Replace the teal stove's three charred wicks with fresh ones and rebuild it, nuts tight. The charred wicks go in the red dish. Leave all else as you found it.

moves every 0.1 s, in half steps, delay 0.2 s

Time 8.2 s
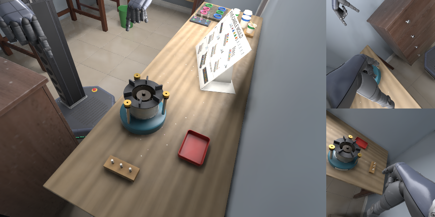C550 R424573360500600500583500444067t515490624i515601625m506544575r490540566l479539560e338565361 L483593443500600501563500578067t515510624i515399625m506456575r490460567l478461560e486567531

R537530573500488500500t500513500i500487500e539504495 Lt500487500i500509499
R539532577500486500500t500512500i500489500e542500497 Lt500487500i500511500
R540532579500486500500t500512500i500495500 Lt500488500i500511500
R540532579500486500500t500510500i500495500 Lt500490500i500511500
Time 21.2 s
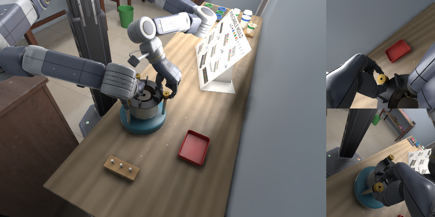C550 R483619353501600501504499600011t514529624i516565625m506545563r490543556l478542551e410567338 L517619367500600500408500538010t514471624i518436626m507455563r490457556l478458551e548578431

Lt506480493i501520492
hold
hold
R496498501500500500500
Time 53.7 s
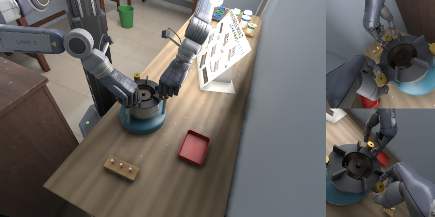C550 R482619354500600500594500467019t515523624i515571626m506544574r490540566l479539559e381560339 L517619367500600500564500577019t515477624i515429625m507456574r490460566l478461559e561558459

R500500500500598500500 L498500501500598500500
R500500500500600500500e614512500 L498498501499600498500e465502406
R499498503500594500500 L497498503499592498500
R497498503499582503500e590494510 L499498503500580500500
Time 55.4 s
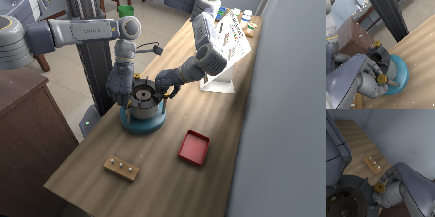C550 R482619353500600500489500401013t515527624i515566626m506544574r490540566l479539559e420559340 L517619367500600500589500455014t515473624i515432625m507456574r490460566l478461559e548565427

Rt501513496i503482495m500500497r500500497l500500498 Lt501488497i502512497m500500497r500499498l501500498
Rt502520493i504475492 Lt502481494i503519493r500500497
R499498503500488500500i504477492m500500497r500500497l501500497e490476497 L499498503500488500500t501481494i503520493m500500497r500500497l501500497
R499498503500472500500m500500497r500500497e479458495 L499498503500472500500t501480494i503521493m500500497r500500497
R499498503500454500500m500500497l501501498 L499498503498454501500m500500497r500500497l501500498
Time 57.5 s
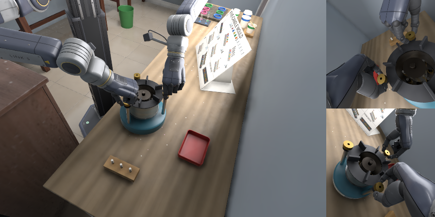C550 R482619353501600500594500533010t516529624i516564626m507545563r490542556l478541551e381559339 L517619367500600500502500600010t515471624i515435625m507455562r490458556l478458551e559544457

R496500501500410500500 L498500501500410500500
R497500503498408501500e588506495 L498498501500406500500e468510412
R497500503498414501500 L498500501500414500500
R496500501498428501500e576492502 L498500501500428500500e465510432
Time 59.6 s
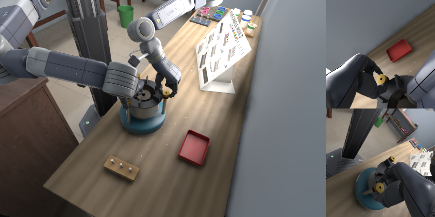C550 R482619354500600501503499600013t515527624i516565626m507545563r490542556l478541551e411569339 L517619367500600500407500538013t514473624i515434625m507455562r490458556l478458550e548548428

R499500503499560498500t500496500i500504500m500499503r500499502l500499501 L499498503500560500500i500497500
R499498503500576500500t500497500m500500506l500499503 L499498503500576500500t500502500m500500501l500500501e534490570
R499498503500590500500m500500506r499499506l501498504 L499500503500590500500m500501505r500501504l500500503
R499498503500594500500m499500506r499499504l501499505e419500508 L499500503500594500500t501501500i500499500m500501506r500501503l500501503e529492585
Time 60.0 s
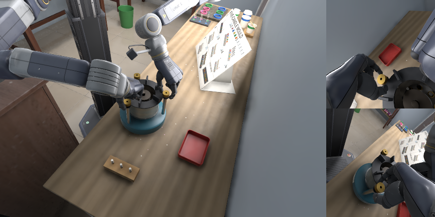C550 R482619353500600500540500592019t515523624i515570626m507544565r491541558l478541552e402571338 L517619367500600501427500569018t514476624i515431625m507455562r490459556l478458550e552546435

R499498503499588498500m499499505 L499498503499588503500m499500506r500501506l501501504
R499498503499580498500m500500502r500500502l500500503e447476508 L499498503499580503500m499500506e510492554
R501498502502570499500m500500502r500500502 L500498500498570501500m500500502l501502504
R500498500502564499500r500500502l500500502e479464502 L502498499498564501500m500500502r500500502
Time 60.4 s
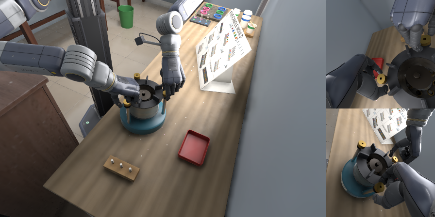C550 R482619354500600499588500547020t515523624i515571626m506544572r490540562l479539557e385571339 L517619368500600501486499599019t515477624i515429625m506456569r490460561l478459555e558543452

R499500503500562500500r500500502 L500500500500562500500m500500502r500500502l500501503
R499498503500562500500r500500502e499480498 L498498501498562501500r500500502e514574514
R499498503500564500500 L499500503500564500500m500500502r500500502
R501500502500570500500 L500500504500570500500
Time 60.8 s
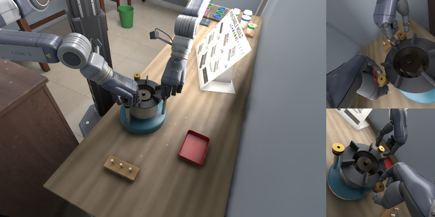C550 R482619354500600500600500500020t515523624i515571626m506544574r490540565l478539559e379563340 L517619367501600500534499594019t515477624i515429625m506456572r490460564l478461559e560545459

R501500502500578500500 L499500503500578500500
R501498502500588500500 L498500501500588500500e488548447
R500498500499596498500 L498500501499596498500
R500498500499600498500e606512495 L498498501499600498500e472514412
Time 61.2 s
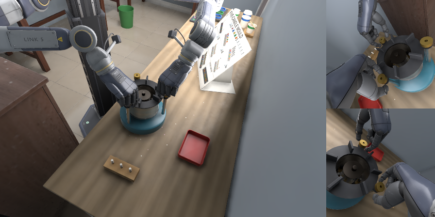C550 R482619354499600500585501448020t515523624i515571626m506544574r490540566l478539560e384563339 L517619367500600500578500563019t515477624i515429625m506457574r490460566l478461559e561563457

R498500501500598500500 L497498503500600500500
R498498501499588503500e602510509 L499498503500590500500e461494417
R497500503501576502500e587486513 L499500503500576500500
R497500503501560502500e565470511 L499498503499558498500
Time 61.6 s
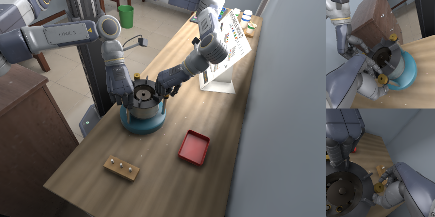C550 R482619353501600500529500404020t515523624i515571626m506544574r490540566l478539560e405566337 L517619367499600500600501494019t515477624i515429625m506456574r490460566l478461559e555567439

R499498503499542503500e547470510 L497500503499540498500
R499498503500522500500 L499498503499522498500
R499498503500508500500
hold
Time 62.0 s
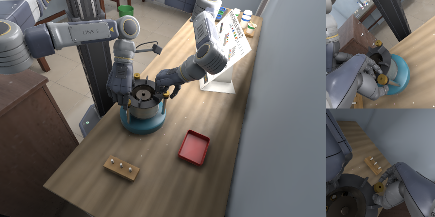C550 R482619354500600500490500400020t515523624i515571626m506544574r490540566l478539560e419562340 L517619367499600499590500456019t515477624i515429625m506456574r490460566l478461559e549565428

L498500501
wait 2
Rt500504501i499494500 Lt500496500i500505500
hold
Rt500505500i500494500 Lt500496500i500505500
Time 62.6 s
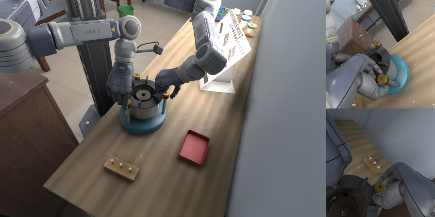C550 R482619354500600500488500401020t515523624i515571626m506544574r490540566l478539560e420561340 L517619367500600499589500455019t515477624i515429625m506456574r490460566l478461559e548565427

Rt500502499 Lt500497500i500505500
Rt500506498i501492498r500500499l501500499 Lt500499500i500501500
Rt501513496i502485495m500500497r500500497l501500497 Lt500494499i501508498r500500499
R499500503t502520494i504478492 Lt501486496i502515495m500500497r500500497l501500497
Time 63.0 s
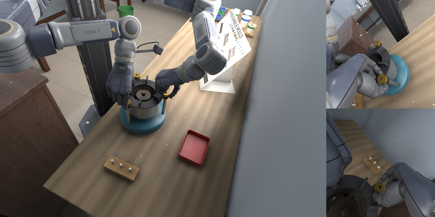C550 R482619353500600500488500401012t515528624i515566626m506544574r490540565l479539559e420561340 L517619367500600499589500455013t515473624i515434626m506456574r490460566l478461559e548565427

Rt502520494m500500497r500500497l501500497 Lt502480493i503521492
R499498503500490500500m500500497r500500497e494480496 L499498503500492500500t502481494m500500497r500500497
R499498503500476500500m500500497r500500497l500500498e483456496 L499498503500476500500t501480494i503521493m500500497r500500497l501499498
R499498503500458500500m500500497r500500497l500500498 L499498503500458500500m500500497l501499498
R499498503500440500500 L499498503500440500500m500500497r500500497l500500498e529510553
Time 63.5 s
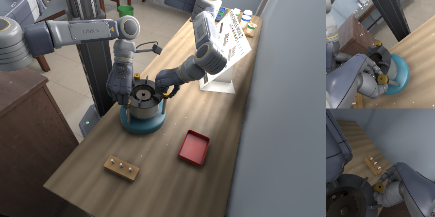C550 R482619353500600500494500400010t515529624i517565625m506544569r490540561l479539555e419560340 L517619367500600500592500460010t515471624i515436625m507456570r490460562l479461556e549565427

R499500503502422499500t503519494m500500497r500501497l500501498 L501498502500422500500t503480494m500500497l500500498
R499500503502408499500 L501500502500408500500m500500497r500499497l500500498e537502582
R499498503500404500500m500500497l500501498 L499500503500404500500
R500498504499408498500 L499498503500408500500m500500497r500499498l500499498e525480574
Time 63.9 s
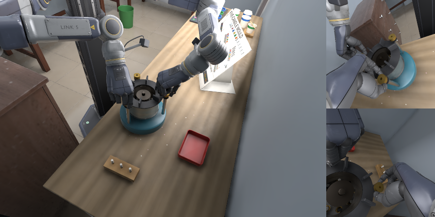C550 R482619353499600500542500409010t515529624i517565625m506544566r490540558l479540553e407554338 L517619367500600500600500509010t514471624i515436625m507456566r490460559l479460553e555567439

R500500504501416497500m500501498r500501499l500501499 L501498502498416501500
R498500505502426499500e446490510 L501498502498426501500
R498500505502434499500 L499498503500434500500t504480494m500499499r499499499l500499499
R500500504502436499500r499502499 L499500503500436500500
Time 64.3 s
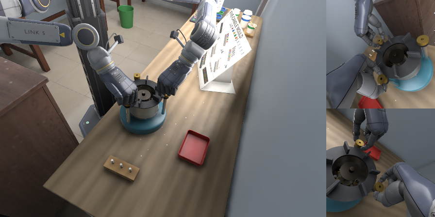C550 R482619353500600500589500455010t516530624i517565625m506545563r490541557l478541551e387553338 L517619367500600500573500568010t514471624i515436625m507456563r490459557l478459551e560563455

R500500504500438500500 L499500503500436500500
R500500504500438500500 L499500503500436500500r500498500
R500500504502438499500 L499500503500438500500e489454483
R498500505503436501500 L499500503500436500500e494488479
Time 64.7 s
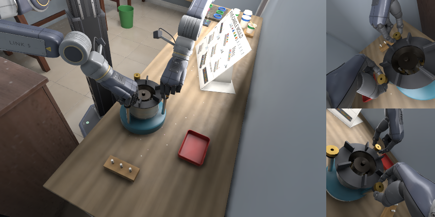C550 R482619353500600499600500501010t516530624i516565625m506545563r490543556l478541551e381552340 L517619367501600500533499594011t514471624i515436625m507455562r490458556l478458551e561550460

R498500505501432502500 L499500503500432500500
R498500505500428500500 L499500503498428501500
R497500503500422500500e555534493 L499500503500422500500e488508442
R497500503501412502500 L499500503500412500500
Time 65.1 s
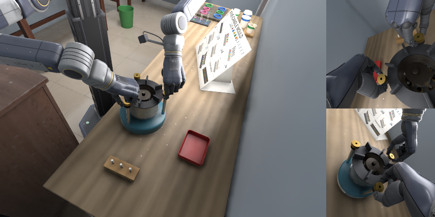C550 R482619353500600500588500548010t515530624i516565625m506545563r490543556l478541551e383563339 L517619367500600500485500599011t514471624i515436625m507455562r490457556l478458551e559545455

R497500503499408503500e590508493 L498500501500406500500e469508409
R497500503498414501500 L498500501500412500500
R497500503500424500500e578488502 L499498503500426500500e463510428
R497500503501442502500t504519494 L497500503502442499500e468498446
